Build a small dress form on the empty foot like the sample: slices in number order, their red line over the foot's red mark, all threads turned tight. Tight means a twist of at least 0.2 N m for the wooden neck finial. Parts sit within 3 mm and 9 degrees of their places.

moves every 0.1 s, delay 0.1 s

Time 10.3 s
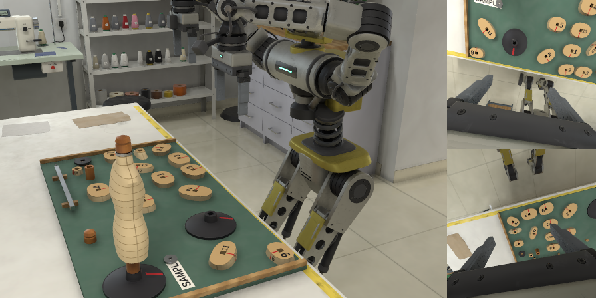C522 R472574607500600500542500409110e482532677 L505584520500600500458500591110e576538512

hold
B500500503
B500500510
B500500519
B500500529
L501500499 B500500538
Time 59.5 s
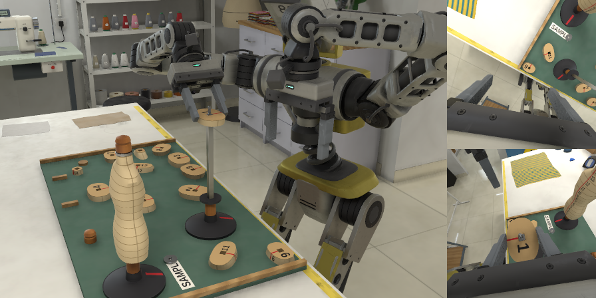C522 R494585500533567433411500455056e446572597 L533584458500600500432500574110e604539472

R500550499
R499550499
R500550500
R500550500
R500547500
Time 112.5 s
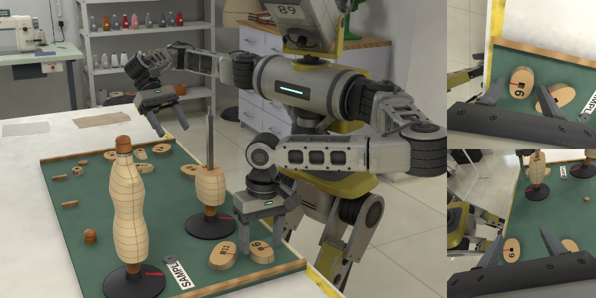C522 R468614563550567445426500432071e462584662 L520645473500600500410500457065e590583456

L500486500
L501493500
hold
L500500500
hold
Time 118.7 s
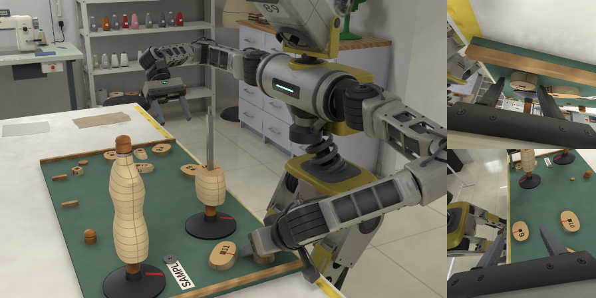C522 R467614585537567436413500450071e482584682 L520648475468567567410500457065e604589455

hold
L500500500500501500460
L500500500500501500460
L500500500500500500460
L500500500500499500490
L500498500500500500490
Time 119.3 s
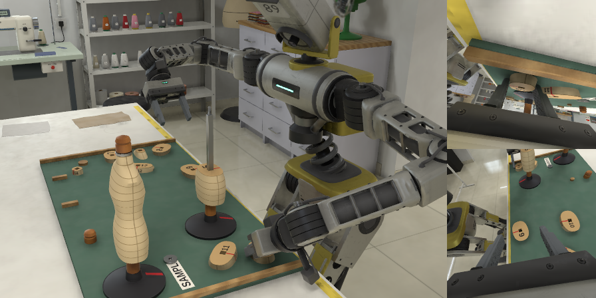C522 R467614585537567436413500450071e482584682 L520648475469567567409500458048e604589454

L499492501500500500490
L497483501
L495468503
L492456505
L490450506
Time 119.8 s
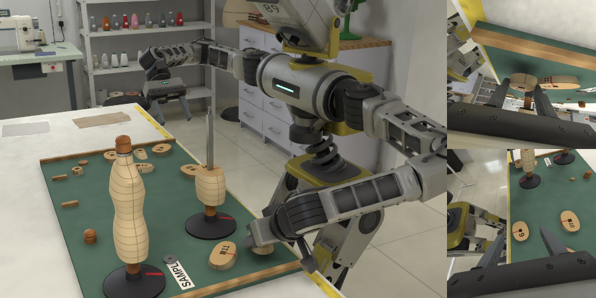C522 R467614585537567436413500450071e482584682 L519640476468567567410500457048e605588455

L488448507e493491497
Re500498500 L487447508e489489497
L486447509
L486448509
L485448509
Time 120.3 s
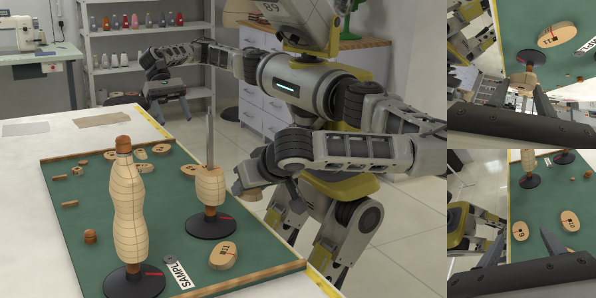C522 R467614585537567436413500450071e482584682 L512611479468567567410500457048e600583453

L485448509
L485448509e475483498
L485450509e476480500
L487454508e478479502
L490466506e482485502
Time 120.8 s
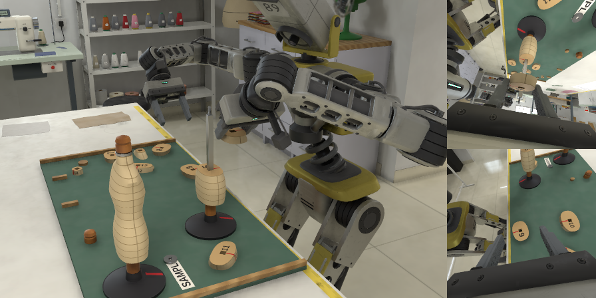C522 R467614585537567436413500450071e482584682 L504583484468567567410500457048e587575452

L494478503
L497490501
hold
L500500500
hold
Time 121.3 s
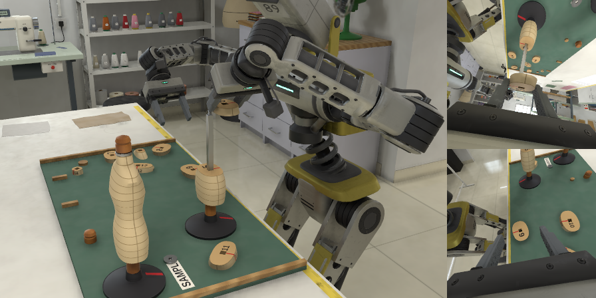C522 R467614585537567436413500450071e482584682 L501572486468567567410500457048e581570452

L499500501
L496501509
L492501519
L487502530500501500500
L483503536500502500500
L486505530
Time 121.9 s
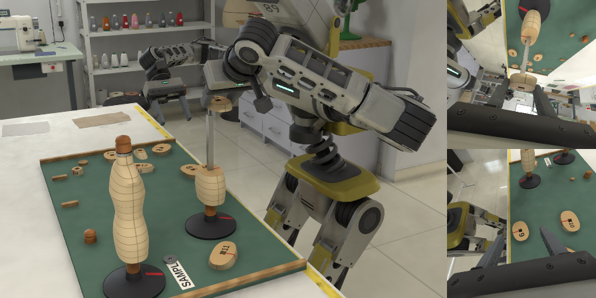C522 R467614585537567436413500450071e482584682 L496573496469567567409500458048e578569453

L492507519
L496512509
L498519503
L500528500
L500537500e510512497
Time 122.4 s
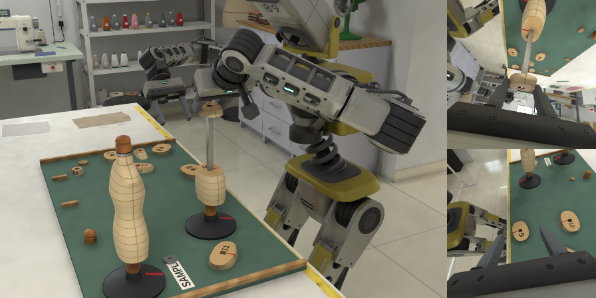C522 R467614585537567436413500450071e482584682 L493580503470567568409500459048e574571453

L500545500e510514497
L500549499e510517497
L500549499e507515498
L501544500
L501530501
